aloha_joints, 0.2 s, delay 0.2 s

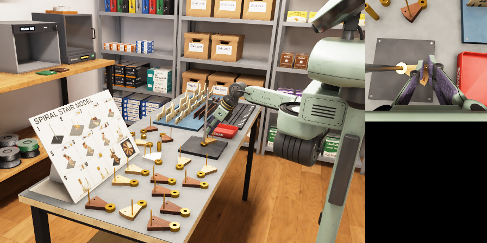R joints 101 89 -85 100 -84 66 -11, 673 -376 62, 49 9 -87, 17 -98 0, 10. Torso joints 609. Base. Camera 121 905 604, 44 -83 -34, -87 -49 4
[1.758, 1.552, -1.484, 1.751, -1.472, 1.145, -0.199, 0.08, 0.609, 0.000, 0.000, 0.000]

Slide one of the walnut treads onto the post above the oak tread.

[1.766, 1.559, -1.475, 1.757, -1.462, 1.152, -0.201, 0.10, 0.609, 0.000, 0.000, 0.000]
